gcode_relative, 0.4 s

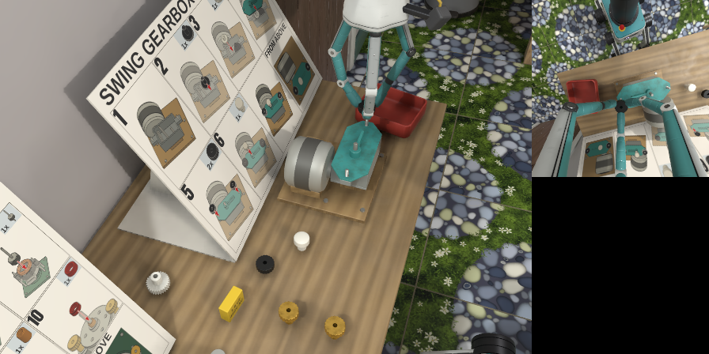R 410 -197 111, 0 0 -100, 80 61 0, 18, tips 0 -14 198, 15 8 199, -12 8 198. Camera 371 425 648, 21 -63 -75, -97 -24 -6

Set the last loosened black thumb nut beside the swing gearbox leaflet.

G91 G1 X18.3 Y-14.1 Z-9.6 A0.1 B0.1 C-15.6 S3.0
M100 (index) -1.2 0.6 -1.0
